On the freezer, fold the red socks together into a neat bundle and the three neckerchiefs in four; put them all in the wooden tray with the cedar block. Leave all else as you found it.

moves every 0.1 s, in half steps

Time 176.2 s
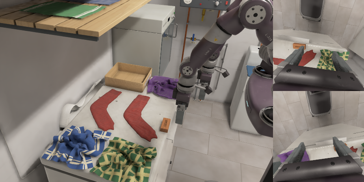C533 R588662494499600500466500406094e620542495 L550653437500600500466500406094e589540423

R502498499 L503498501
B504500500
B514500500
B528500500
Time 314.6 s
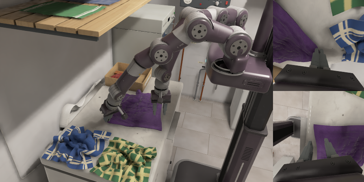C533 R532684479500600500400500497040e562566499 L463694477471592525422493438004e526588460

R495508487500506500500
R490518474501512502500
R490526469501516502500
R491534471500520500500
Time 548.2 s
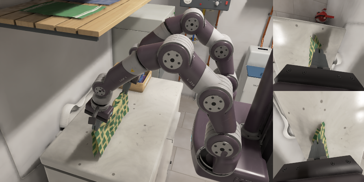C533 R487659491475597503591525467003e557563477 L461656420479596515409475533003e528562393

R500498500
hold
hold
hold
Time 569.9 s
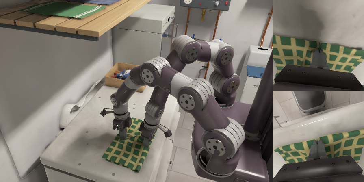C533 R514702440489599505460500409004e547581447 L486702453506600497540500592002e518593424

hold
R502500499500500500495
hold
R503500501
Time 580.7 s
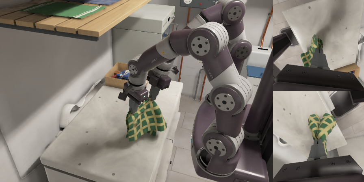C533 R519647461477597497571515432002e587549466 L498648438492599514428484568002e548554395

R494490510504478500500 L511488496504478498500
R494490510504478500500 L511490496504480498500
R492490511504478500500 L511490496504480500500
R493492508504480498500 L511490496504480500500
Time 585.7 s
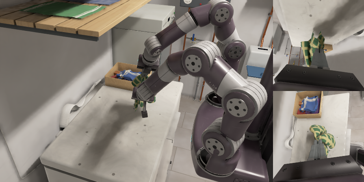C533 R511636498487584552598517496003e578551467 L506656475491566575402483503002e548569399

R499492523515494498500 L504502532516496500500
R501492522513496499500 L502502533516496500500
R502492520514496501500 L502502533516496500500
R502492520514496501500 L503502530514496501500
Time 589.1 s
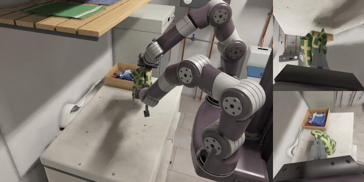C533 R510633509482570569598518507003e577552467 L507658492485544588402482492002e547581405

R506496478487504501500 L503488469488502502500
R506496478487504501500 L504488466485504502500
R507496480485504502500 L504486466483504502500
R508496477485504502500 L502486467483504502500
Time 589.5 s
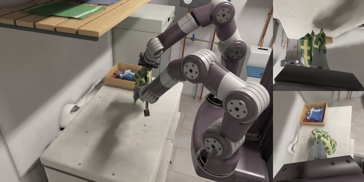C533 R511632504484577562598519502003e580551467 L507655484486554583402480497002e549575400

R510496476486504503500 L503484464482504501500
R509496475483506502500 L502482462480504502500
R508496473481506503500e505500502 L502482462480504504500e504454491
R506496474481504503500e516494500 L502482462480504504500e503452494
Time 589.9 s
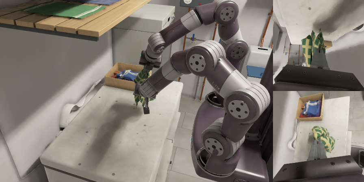C533 R513632499484584552598521496003e583550467 L507651476487565575402478503002e550566397

R508496473481502503500 L504480461480504502500
R510496472482504505500 L504480461480504504500
R510494472482504505500 L503478464480504504500
R510494472481504503500 L503478464480504504500
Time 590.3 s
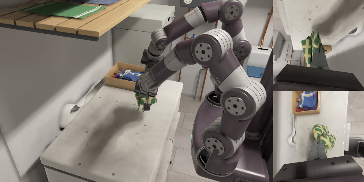C533 R514631493482590541597524490003e587549467 L508647468487575565403476509002e552557395

R508496473481504503500 L503478464480504504500
R508496473481504506500 L503478464478504505500
R508496473481504506500 L503478464478504505500
R508496473482504505500 L502478467481504506500
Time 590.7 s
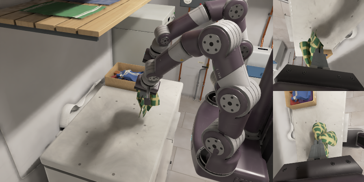C533 R516631487480594528595526484003e591548468 L508642460486584553405474515002e556551392

R508496473483504507500 L502478467481504506500
R508496473483504507500 L503478469481502506500
R508496473483504507500 L503478469481502506500
R509496475485502506500 L502478471482504508500
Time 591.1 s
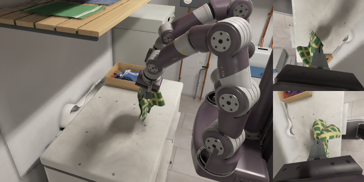C533 R517630481475595517593528477002e595548467 L509637453483589541406472521002e560548388

R507496476485502506500 L503480473483502507500
R505496477485504506500 L504480475483502507500
R506496478487502505500e512490500 L504480477483502507500e508500493
R507496480487502505500 L503482480485502506500e513502491
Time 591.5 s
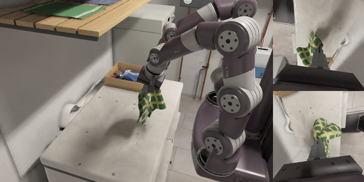C533 R518629476471595507592530473002e598547467 L509633448479593530408470526002e563547385

R505498481487502505500 L503482480487502505500e512502489
R504496482489502506500 L504484482489502506500e510500490
R505496484491502505500 L503486485491502505500e510498492
R504498491495500503500 L501492490493500504500e504496498
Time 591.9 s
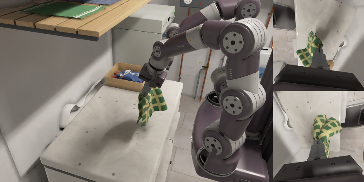C533 R519629472467595500590531469002e601547467 L510629444475594523410469530002e566547383

hold
hold
hold
hold
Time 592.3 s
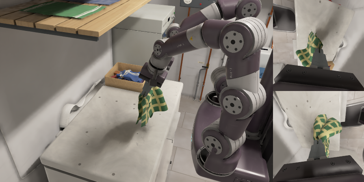C533 R519629472467594499590531469002e602547467 L510629443474594521410469530002e565547383

hold
L502498499
R502492499e500492500 L502492499e500492500
R502478499e500478500 L502478499e500478500
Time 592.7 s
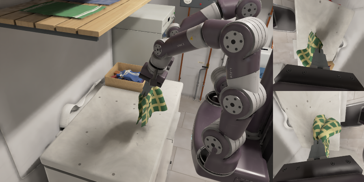C533 R520628472467594499590531469002e602546467 L510628443474594521410469530002e566546383

R501462497e500464500 L502462499e500464500
R501450497e502458499 L502450499e502458499
R500446500e504458500 L500446500e501458497
R500452500e502460499 L500452500e500460500
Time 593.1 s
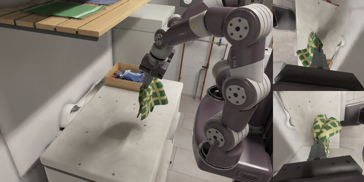C533 R520618472467594499590531469002e602537467 L510618443474594522410469530002e566537382

R500458500e500460500 L500458500e500460500
R500460500e500460500 L500462500e500460500
R502462499e500460500 L502462499e500460500
R502462499e500460500 L502460499e500460500
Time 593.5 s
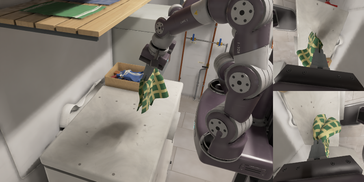C533 R519609472467594499590531469002e602529467 L510609443474594521410469530002e566529382

R502468499e496460500 L502468499e497462504
R500482500e494472501 L500482500e496472505
hold
hold
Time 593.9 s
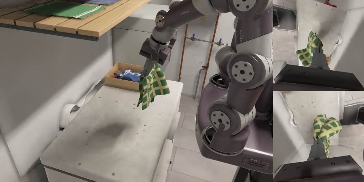C533 R519605472467594499590531469002e601523467 L510605444474594521410469530002e565523383

hold
L502498499
hold
hold
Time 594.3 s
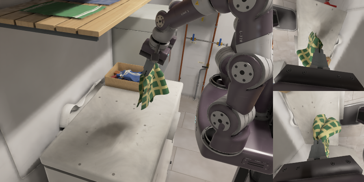C533 R519605472467594499590531469002e602523467 L510605443474594521410469530002e565523383

hold
hold
hold
hold
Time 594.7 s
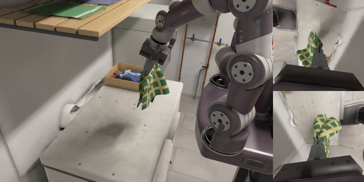C533 R519605472467594499590531469002e602523467 L510605444474594521410469530002e565523383

hold
hold
hold
hold
R502498499500500500517
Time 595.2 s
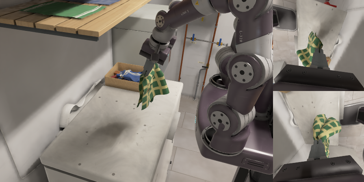C533 R519605472467594499590531469002e602523467 L510605444474594521410469530002e565523383

hold
hold
hold
R502500499500500500520
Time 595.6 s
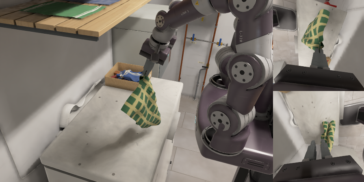C533 R520605472467594499590531469019e602523467 L510605444474594521410469530002e565523383

hold
hold
R499498498
hold
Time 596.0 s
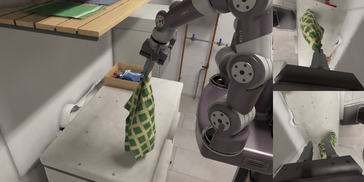C533 R520605472467594499590531469039e602523467 L510605443474594521410469530002e565523383

hold
R504496507500500500504
R513488527
R519484547
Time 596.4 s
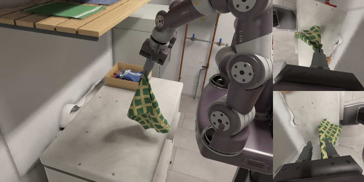C533 R520604475467594499590531469043e603523467 L510605443474594522410469530002e565523383

R523496558496500497500e501490497 L502498499e500502500
R524516564494500497500e485492502
R521538566493502495500e471498509
R520552565494502494500e458502519
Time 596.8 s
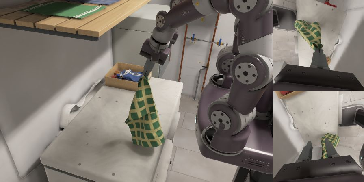C533 R525607488469595494590527467043e600522467 L510605443474594521410469530002e566523383

R516560558494500494500e450504530
R513564548494500494500e447508536
R511568540496500493500e445514542
R510570535496500493500e446518546
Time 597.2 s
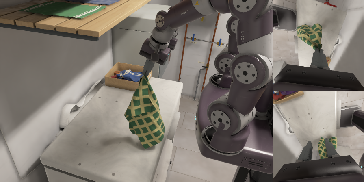C533 R528622500474596489592521466043e589524475 L510605444474594521410469530002e566523383

R506572531496500493500e445522549
R502574524496500493500e445526549
R500572516496500493500e447530545
R500560509e456526536
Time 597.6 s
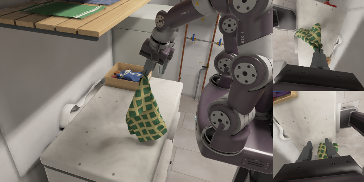C533 R529638505479597485593515466043e577529486 L510605444474594521410469530002e566523383

R502532504501500497500
R502508499
hold
hold
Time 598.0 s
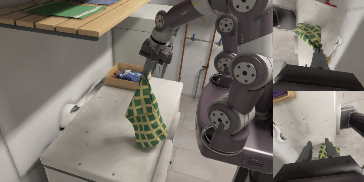C533 R528642506480597485593514466043e573531489 L510605444474594521410469530002e566523383

hold
hold
hold
hold
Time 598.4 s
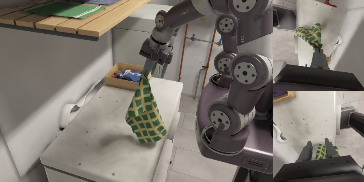C533 R528642506480597485593514466043e573531488 L510605444474594521410469530002e566523383

hold
hold
hold
hold
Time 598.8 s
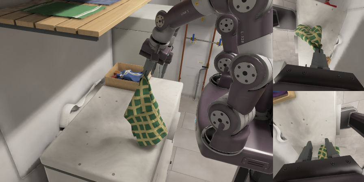C533 R528642506480597485593514466043e573531488 L510605444474594521410469530002e566523383

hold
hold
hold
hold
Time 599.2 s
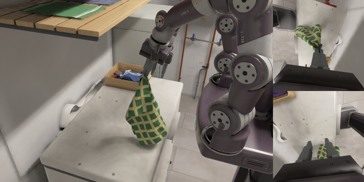C533 R528642506480597485593514466043e573531488 L510605444474594521410469530002e566523383

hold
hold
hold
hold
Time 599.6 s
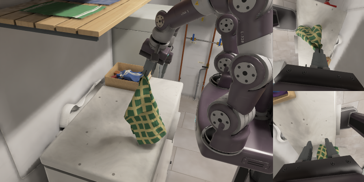C533 R528642506480597485593514466043e573531488 L510605444474594521410469530002e566523383

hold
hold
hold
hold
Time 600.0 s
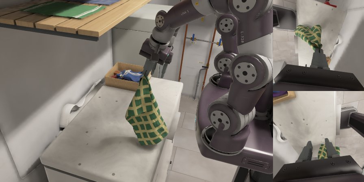C533 R528642506480597485593514466043e573531488 L510605444474594521410469530002e566523383

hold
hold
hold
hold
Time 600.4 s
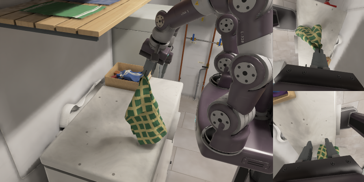C533 R528642506480597485593514466043e573531488 L510605444474594521410469530002e566523383

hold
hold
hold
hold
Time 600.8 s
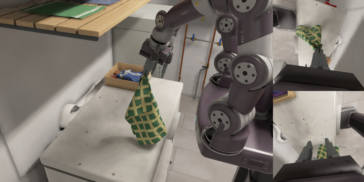C533 R528642506480597485593514466043e573531488 L510605444474594521410469530002e566523383

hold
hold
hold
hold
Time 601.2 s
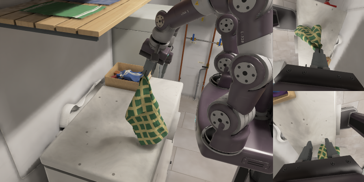C533 R528642506480597485593514466043e573531488 L510605444474594521410469530002e566523383

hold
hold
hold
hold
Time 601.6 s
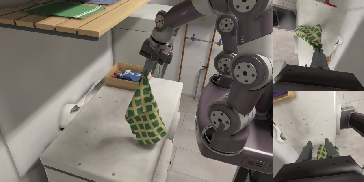C533 R528642506480597485593514466043e573531488 L510605444474594521410469530002e566523383

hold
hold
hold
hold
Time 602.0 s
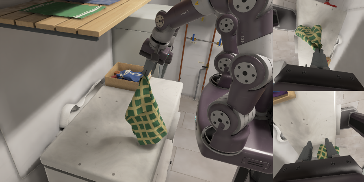C533 R528642506480597485593514466043e573531488 L510605444474594521410469530002e566523383

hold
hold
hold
R505504509498500501500 L506498511
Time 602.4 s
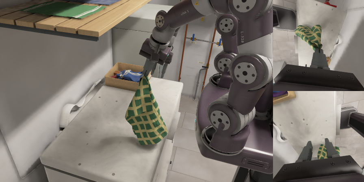C533 R528642506480597485593514466043e573531488 L510605444474594521410469530002e566523383

R506510519 L510498522
R507514526497500499500 L512498530
R509516529496500500500 L513498532501502502500
R508516530 L514498533
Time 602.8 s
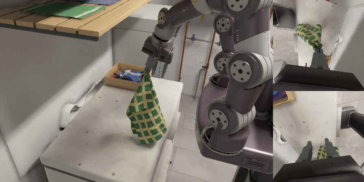C533 R530646513480596482593513466043e572534494 L512605451474594522410468531002e564523386

R509516529497500499500 L515498535501500502500
R510516531497498499500 L513498536
R510518531497500499500 L514498538501500502500
R509518534497500499500 L515496540
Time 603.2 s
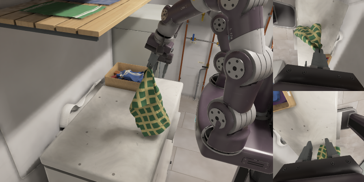C533 R532650520481596480593511466043e570538501 L515605460473594521411467530002e562524391

R509518534496500500500 L517498539501500502500
R509518534 L517498539
R509518534497500499500 L517498539501500502500
R511518533497498499500 L514496538
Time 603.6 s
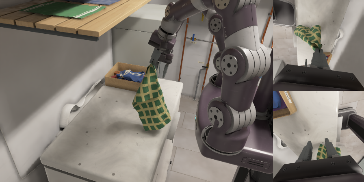C533 R534655528481595476593510466043e570543508 L518605469471593521411466530002e561526397

R511518533497500499500 L514496538502502504500
R510518531497500499500 L516498537
R508518532497500499500 L516498537499500503500
R508516532497500499500 L515496535
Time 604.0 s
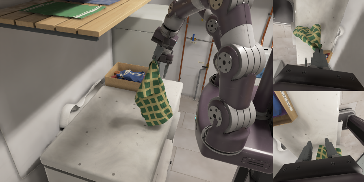C533 R536659536482595473594508466043e569548515 L521605478470593521412464531002e561528404

R509516529498500501500 L514498533501500502500
R508514527498500501500 L513498532
R507514526497500499500 L512496530501500502500
R509512525497500499500 L511496528
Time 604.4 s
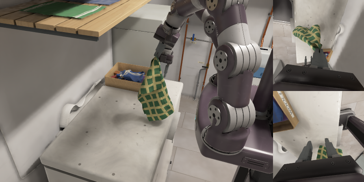C533 R538663543482594471594507466043e570554521 L524604486469593521412464530002e561530410

R507512521 L511498524
R504506511500500500500 L508498514
hold
hold
